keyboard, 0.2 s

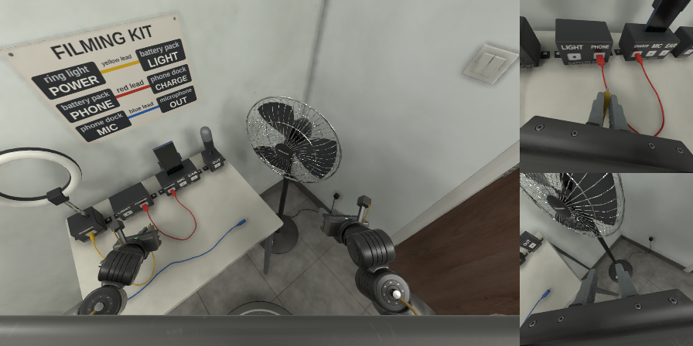R 218 601 308, -10 66 75, 99 15 1, 34. L -377 683 283, -20 65 73, 97 0 26, 11. Base. Head 0 52. Camera 740, 0 79 61, 100 0 0

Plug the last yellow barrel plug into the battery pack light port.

L> a38 f5 w12 q10 x11
